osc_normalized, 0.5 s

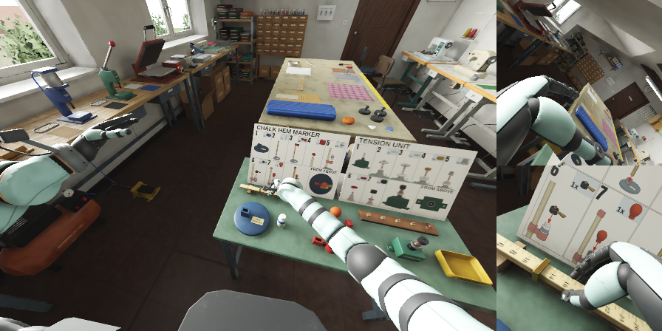R 588 -17 29, 5 37 -93, 99 -14 0, 15, tips 13 25 105, 17 53 106, 3 53 105. L 407 348 463, 55 -83 13, -84 -53 13, 81, tips 13 10 103, 18 -89 104, 3 -89 105. Base. Camera 99 14 666, 71 11 -70, 14 -99 -1

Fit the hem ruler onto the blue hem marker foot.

[-0.019, 0.015, 0.316, -0.051, -0.048, 0.041, 0.98, 0.000, 0.000, 0.000, 0.000, 0.000, 0.000, 0.000, 0.000, 0.000, 0.006, -0.042, -0.062, 0.213, -0.112, -0.108, -1.00, 0.000, 0.000, 0.000, 0.000, 0.000, 0.000, 0.000, 0.000, 0.000, 0.000, 0.000, 0.000]
